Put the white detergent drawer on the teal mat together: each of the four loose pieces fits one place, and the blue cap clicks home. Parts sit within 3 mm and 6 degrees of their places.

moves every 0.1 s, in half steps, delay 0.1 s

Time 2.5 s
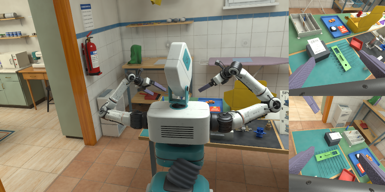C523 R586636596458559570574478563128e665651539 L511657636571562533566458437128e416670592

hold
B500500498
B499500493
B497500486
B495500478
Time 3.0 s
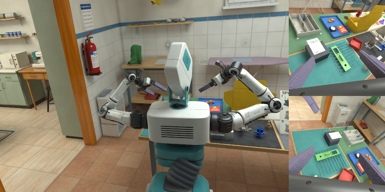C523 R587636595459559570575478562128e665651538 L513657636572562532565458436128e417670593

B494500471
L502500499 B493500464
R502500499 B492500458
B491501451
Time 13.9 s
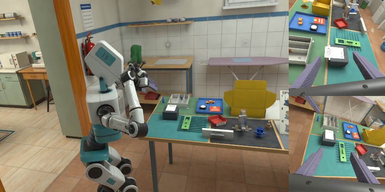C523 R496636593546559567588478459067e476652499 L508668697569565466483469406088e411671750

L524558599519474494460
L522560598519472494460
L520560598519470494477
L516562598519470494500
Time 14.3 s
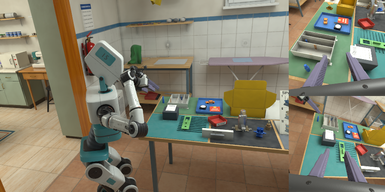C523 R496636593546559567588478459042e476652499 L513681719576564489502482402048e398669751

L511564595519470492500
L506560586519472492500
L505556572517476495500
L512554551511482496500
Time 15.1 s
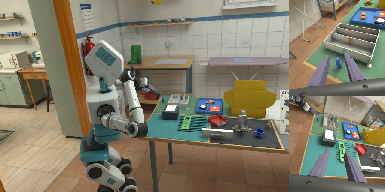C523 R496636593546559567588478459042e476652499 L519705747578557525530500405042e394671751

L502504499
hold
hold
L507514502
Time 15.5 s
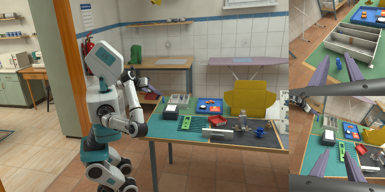C523 R496636593546559567588478459042e476652499 L520706748578557525530500405042e395673750

L516528504
L519534507
L516530505
L514524504
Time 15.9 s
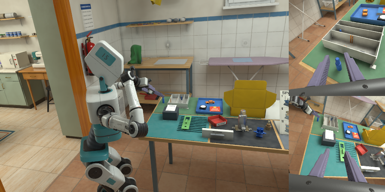C523 R496636593546559567588478459042e476652499 L523712749578558525530500405042e397676750

L509516503
L504508501
hold
L500500500
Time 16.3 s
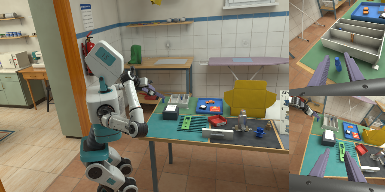C523 R496636593546559567588478459042e476652499 L525715749578557525530500405042e399679749

hold
L500500500500500500460
L500498500500500500460
L500498500500500500460
hold
L500500500500500500462
hold
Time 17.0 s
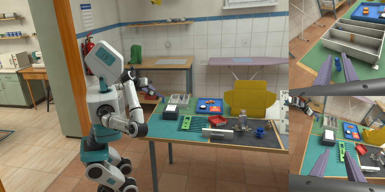C523 R496636593546559567588478459042e476652499 L525715749578558525530500405016e399679749

L500496500
L500476500
L504450501
L522428504500504500500
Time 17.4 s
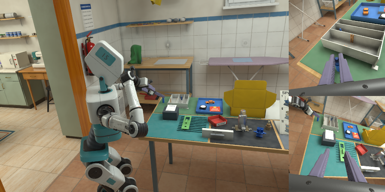C523 R496636593546559567588478459042e476652499 L525713749578557525530500405012e399679749

L546420507500508500500
L574430510500510500500e580512488
L596448514500514500500
L610470516499516498500
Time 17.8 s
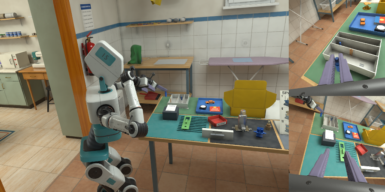C523 R496636593546559567588478458042e476652499 L535697750579558521525500403012e410680748

L614490517501518497500
L610498516501516497500
L599502515502514499500
L573520511502510499500
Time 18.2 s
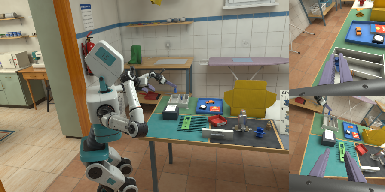C523 R496636593546559567588478458042e476651499 L559693754581558509512499401012e434680740

L547538509501506497500
L521542508
L506538505
L500522500
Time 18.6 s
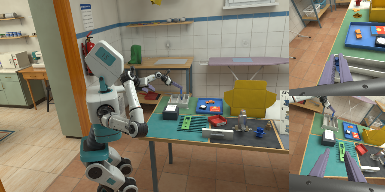C523 R496636593546559567588478458042e476652499 L570699755582557505506500400012e445679733

hold
hold
hold
hold
L499500503498500501500
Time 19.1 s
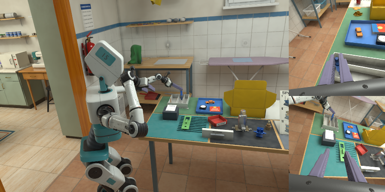C523 R496636593546559567588478459042e476652499 L570702755582557505507500400012e444681733

L499504503
L500508500
L499512498
L500512500
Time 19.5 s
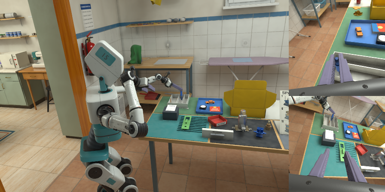C523 R496636593546559567588478459042e476652499 L570703756582557505507499400012e444681733

L500510500
L500510500
L500512500
L500512500
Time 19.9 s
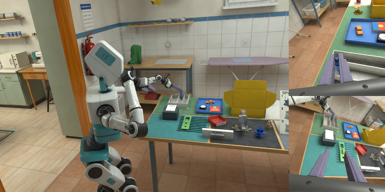C523 R496636593546559567588478459042e476652499 L570705756582557505507499400012e444682733

L500512500
L500512500
L500512500
L500512500
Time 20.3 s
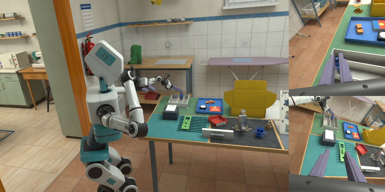C523 R496636593546559567588478459042e476652499 L570708756582557505507499400012e444683733

L500512500
L500510500
L500510500
L500512500
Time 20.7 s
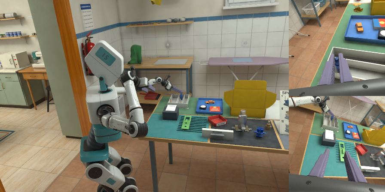C523 R496636593546559567588478459042e476652499 L570710756582557505507499400012e443684733

L500512500
L500512500
L500512500
L500510500
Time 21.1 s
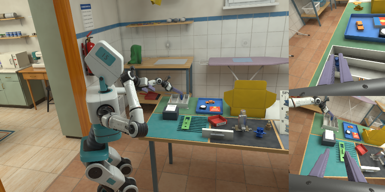C523 R496636593546559567588478459042e476652499 L570713756582557505507499400012e443685732

L500510500
hold
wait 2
L500514500
L500520500
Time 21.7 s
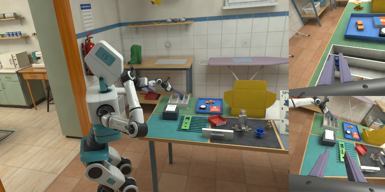C523 R496636593546559567588478459042e476652499 L570714756582557505507499400012e443686732

L500528500
L500536500
L500542500499500504500
L500548500
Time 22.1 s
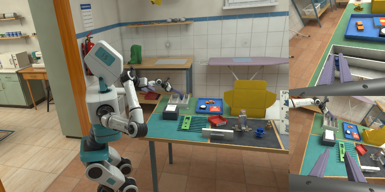C523 R495636593546558567588478459042e476652499 L570714756583556505507499400012e442686732

hold
hold
L498534501
L498522501
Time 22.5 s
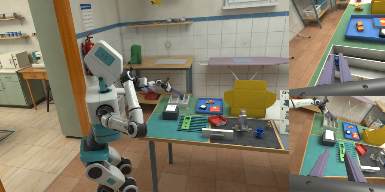C523 R495636593546558567588478458042e476652499 L570714756584554505507499400012e442687732

L498510501
L498500501
L500498500
hold
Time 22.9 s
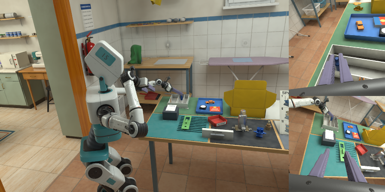C523 R496636593546559567588478458042e476652499 L570714756582556505506499400012e443686733

hold
L498498501499500503500
hold
L500500500500500500530
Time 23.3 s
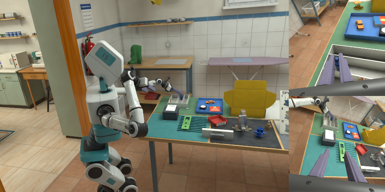C523 R496636593546559567588478459042e476652499 L570714756582557505506499400012e443685732

L500504500
L494490500
L483464499
L475444480499500503500
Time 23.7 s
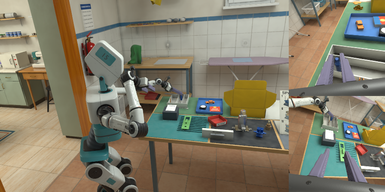C523 R496636593546559567588478459042e476652499 L569712756582557505506499400029e442686733

L473442448499504504500
L478454415500508506500
L483470392500510508500
L488482380500510508500
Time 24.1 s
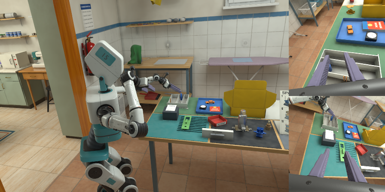C523 R496636593546559567588478459042e476652499 L564701742580560502503499400042e438683737

L491488377500512508500
L491494377500512508500
L489498378500512508500
L489498376500512508500
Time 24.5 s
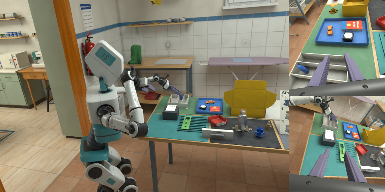C523 R496636593546559567588478459042e476652499 L562699715576564496495500400042e441683734

L489500378500512508500
L489502378500510508500
L489504378500510508500
L489506378502512508500
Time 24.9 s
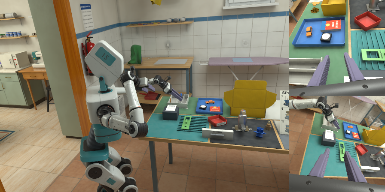C523 R496636593546559567588478459042e476652499 L559699688572569491487501401042e449683728

L489510378502512508500
L489512378500512508500
L488516380500512508500
L490524386500510508500
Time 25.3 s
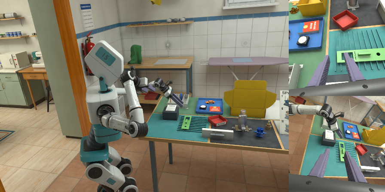C523 R496636593546559567588478458042e476651499 L557701661567573486478501402042e459683717

L492530394500508506500e530514436
L498536413499508504500
L506544439501506504500
L512544465
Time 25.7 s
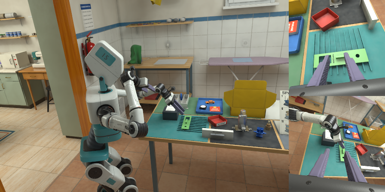C523 R496636593546559567588478458042e476652499 L556708640562576482472500404042e466685704

L514540483
L511526495
L506510500
L502502499
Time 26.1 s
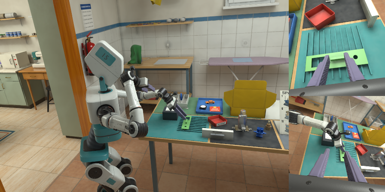C523 R496636593546559567588478459042e476652499 L559715637562577482472500404042e467688699

hold
hold
L500500500500500500524
hold
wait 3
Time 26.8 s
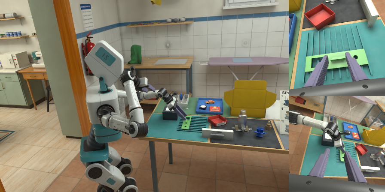C523 R496636593546559567588478459042e476652499 L559715637562577482472500404061e467688699

hold
L502506499
L508518498
L513528496
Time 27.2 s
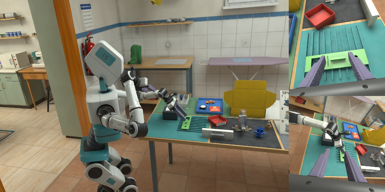C523 R496636593546559567588478459042e476652499 L559716637562577482472500404066e467688699

L515530495498500501500
L511526496
L508518498
L506510498
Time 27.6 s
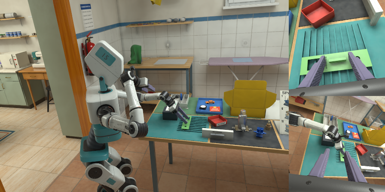C523 R496636593546559567588478458042e476652499 L562722636561577481472499404066e467690697

hold
L499502498
hold
L500500500
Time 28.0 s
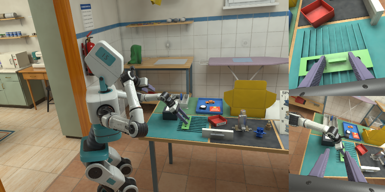C523 R496636593546559567588478459042e476652499 L562723636562577481472500404066e467690697

L500500500500502500460
L500500500500502500460
L501500502500500500460
hold
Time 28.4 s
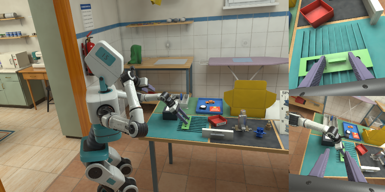C523 R496636593546559567588478459042e476652499 L562723636561577481471500404066e467690697

L500500500500500500460
L500500500500500500490
R513494500500506500500 L500486500500500500490
R537482499503514501500 L500462500500500500490
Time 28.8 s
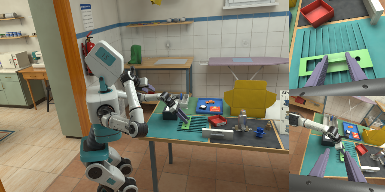C523 R496636593546559566588478458042e476652499 L562723636561577481471500404049e467690697

R564470497504524501500 L495436504
R588462494506534500500 L486416509499498498500
R606462492507542502500 L479400519499496496500
R621470492507548502500 L470394526499496496500
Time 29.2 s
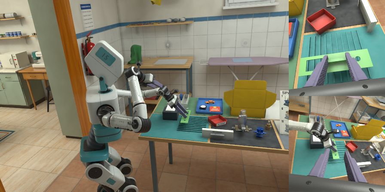C523 R512629593558557558578481440042e480648504 L560708637563576481472500404049e468685698

R627482490509550501500 L462398533498496494500
R626492488508552500500 L452406540500496492500
R626498488508552500500 L438430551499494490500
R626498488508552500500 L423464563497492490500
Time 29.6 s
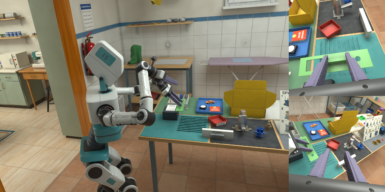C523 R539626591575556536551486415042e487643513 L551686645568572483475500403049e467677706

R626500488508552500500 L415492570496492489500e442534577
R624504489508552500500 L412506573498492488500
R615524487508548500500 L415516570498492488500
R601554490508542500500 L423522563497492490500
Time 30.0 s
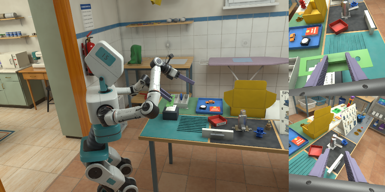C523 R566627588582556509515492401042e493639527 L532684660575564486481501402049e455682722

R583584491506534498500 L435528554498494492500
R563602493504526499500 L447530544498494492500
R546612494504520499500 L458530534498496494500
R536618495504516499500 L470524524499498496500
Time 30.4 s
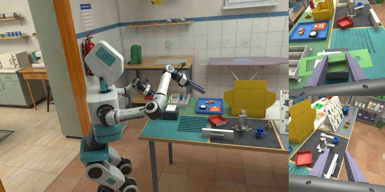C523 R582645586582556491492496400042e497644535 L519690671580559488486500401049e437688735

R532620496502514499500 L481514514499498498500
R530618497503514501500
R530616497503512501500
R530618497502512499500 L500502500
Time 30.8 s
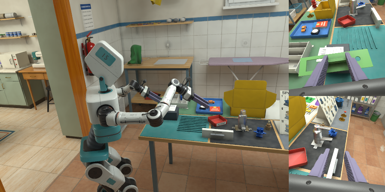C523 R590671586581557483481498402042e499657536 L515692673581557489487500401049e429689739

R530614497502512499500
R529606497503510501500e501538516
R528592496503508501500e503514516
R527576494502506499500e502510514
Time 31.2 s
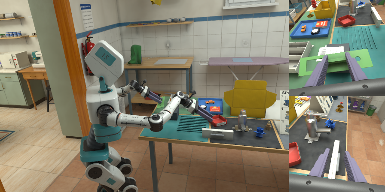C523 R596695585579557477472500404042e500667539 L515692674581558489487500401049e429689739

R525556492
R522540495
R514524498
R506508498
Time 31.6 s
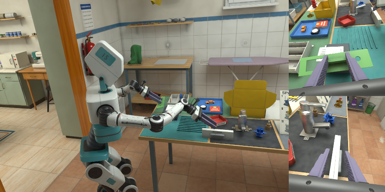C523 R602707584578557476470500404042e500670542 L515692673581558489487500401049e429689739

hold
hold
hold
R508512498e501498504
R515524495e502492508
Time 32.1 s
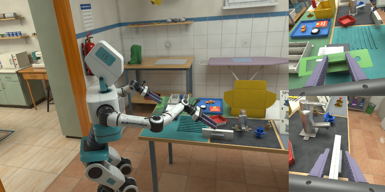C523 R602707583578557476471500404042e500670542 L515692673581557489487500401049e429689739

R520528496
R518524497
R514520498
R510514497
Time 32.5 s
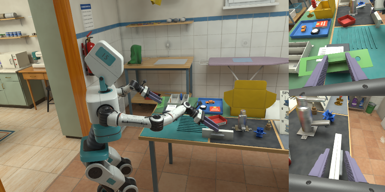C523 R606713583578557476471500404042e501670545 L515692673581557489487500401049e429689739

R504508499
hold
hold
R500500500500500500460
R500500500500500500460
